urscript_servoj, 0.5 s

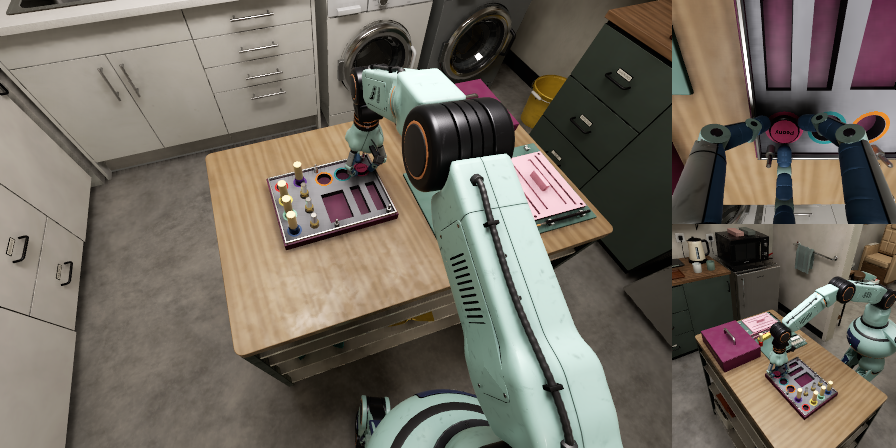R joints -19 62 53 -2 60 -65, 633 222 39, 0 0 -100, 8 100 1, 38, tips 0 -26 146, 24 13 146, -23 14 146. Torso joints 313. Base. Head 7 59. Camera 37 218 700, 52 6 -85, 12 -99 0
servoj([-0.3308, 1.0826, 0.9189, -0.0277, 1.0551, -1.1431])
rq_move(187)
set_thumb([0.000, -0.026, 0.146])
set_index([0.024, 0.013, 0.146])
set_middle([-0.023, 0.014, 0.146])
set_torso([0.313])
set_base([0.000, 0.000, 0.0000])
set_head([0.1237, 1.0242])

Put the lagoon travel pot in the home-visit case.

servoj([-0.2625, 0.9411, 1.0855, -0.0203, 1.0298, -1.2313])
rq_move(185)
set_thumb([0.000, -0.027, 0.146])
set_index([0.024, 0.014, 0.147])
set_middle([-0.024, 0.014, 0.146])
